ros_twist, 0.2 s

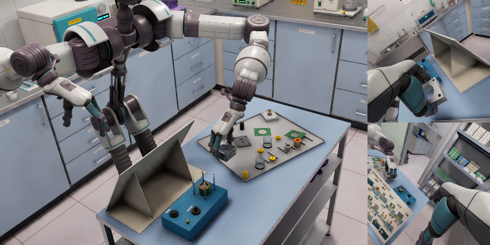R 448 -499 465, -1 1 -100, 94 35 0, 119, tips 21 -14 152, 30 130 154, 6 130 155. L 616 -24 165, -1 0 -100, -2 100 0, 62, tips 22 -16 153, 34 -98 155, 9 -99 154. Base. Camera 1390 -997 1075, -60 60 -53, 74 67 -8

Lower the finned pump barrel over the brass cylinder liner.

right_twist: {linear: {x: 0.000, y: 0.000, z: 0.000}, angular: {x: 0.00, y: 0.00, z: 0.00}}
right_gripper: {position: 0.119}
right_thumb: {thumb_x: 0.000, thumb_y: 0.000, thumb_z: 0.000}
right_index: {index_x: 0.000, index_y: 0.000, index_z: 0.000}
right_middle: {middle_x: 0.000, middle_y: 0.000, middle_z: 0.000}
left_twist: {linear: {x: 0.017, y: -0.081, z: 0.035}, angular: {x: -0.01, y: -0.02, z: -0.73}}
left_gripper: {position: 0.047}
left_thumb: {thumb_x: 0.000, thumb_y: 0.000, thumb_z: 0.000}
left_index: {index_x: 0.000, index_y: 0.000, index_z: 0.000}
left_middle: {middle_x: 0.000, middle_y: 0.000, middle_z: 0.000}
cmd_vel: {linear: {x: 0.000, y: 0.000}, angular: {z: 0.00}}
